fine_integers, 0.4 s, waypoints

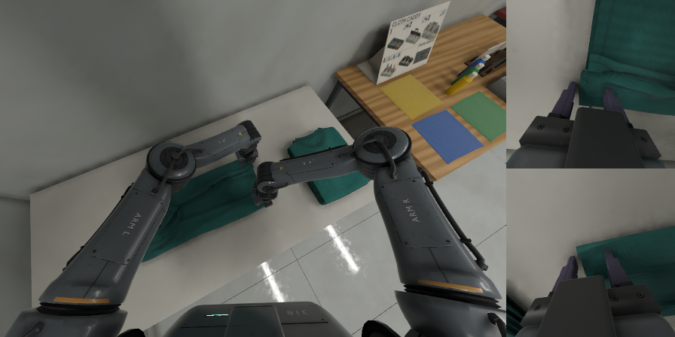R 361 -53 22, 0 0 -100, -36 93 0, 53. L 560 19 21, 5 2 -100, -35 94 0, 54. Base. Camera 216 -2 806, 36 -1 -93, -3 -100 0
36149,-5265,2170,-5728,30880,13,5311,55955,1940,2100,-5520,30400,131,5369,0,0,0

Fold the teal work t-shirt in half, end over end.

36161,-5271,1802,-5725,30848,37,4012,55975,1957,1651,-5521,30400,125,4069,10,21,4
